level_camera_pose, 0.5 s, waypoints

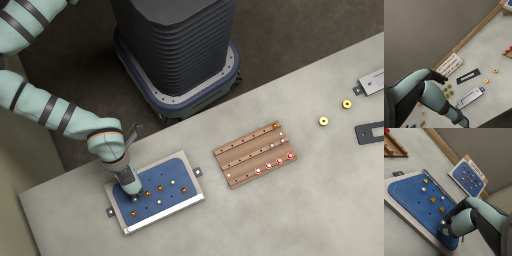R -141 1231 165, 0 100 0, 40 0 -92, 3, tips 13 28 104, 14 49 106, 5 38 53. L 424 970 522, 0 100 0, -54 0 84, 81, tips 13 10 103, 18 -89 104, 3 -90 105. Base. Camera 1265, 0 97 25, 100 0 0
R465808291500600500540500408003t500500500i500500500m500500500 L606742381500600500446500584081t500500500i500500500m500500500 B500500500

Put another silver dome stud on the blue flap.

R465808291500600500540500408009t500495500i499505500
